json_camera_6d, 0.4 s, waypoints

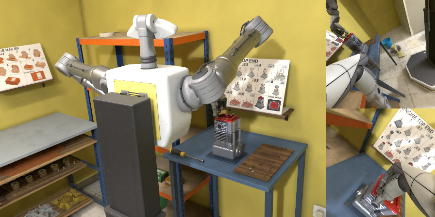R 292 36 1662, 7 95 31, 55 -30 78, 0, tips 18 41 123, 19 61 124, 7 47 78, -11 44 69. L -135 178 1747, 8 95 31, -93 -4 36, 74, tips 9 10 133, 16 -112 134, 6 -47 81, -11 -43 72. Base. Camera 817, -8 -95 -31
{"right": {"position": [0.292, 0.036, 1.662], "rotation": [-0.834, -0.115, 0.540, 0.548, -0.301, 0.781], "gripper": 0.000, "thumb": [0.018, 0.041, 0.123], "index": [0.019, 0.061, 0.124], "middle": [0.007, 0.047, 0.078], "ring": [-0.011, 0.044, 0.069]}, "left": {"position": [-0.135, 0.178, 1.747], "rotation": [-0.356, 0.320, -0.878, -0.931, -0.044, 0.361], "gripper": 0.074, "thumb": [0.009, 0.010, 0.133], "index": [0.016, -0.112, 0.134], "middle": [0.006, -0.047, 0.081], "ring": [-0.011, -0.043, 0.072]}, "base": [0.000, 0.000, 0.000]}

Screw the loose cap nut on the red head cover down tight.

{"right": {"position": [0.291, 0.037, 1.663], "rotation": [-0.144, -0.301, 0.943, 0.986, -0.125, 0.111], "gripper": 0.000, "thumb": [0.019, 0.050, 0.119], "index": [0.020, 0.053, 0.120], "middle": [0.007, 0.047, 0.074], "ring": [-0.011, 0.044, 0.066]}, "left": {"position": [-0.135, 0.178, 1.748], "rotation": [-0.356, 0.320, -0.878, -0.931, -0.043, 0.361], "gripper": 0.074, "thumb": [0.009, 0.010, 0.133], "index": [0.017, -0.113, 0.134], "middle": [0.006, -0.047, 0.081], "ring": [-0.011, -0.043, 0.072]}, "base": [0.000, 0.000, 0.000]}
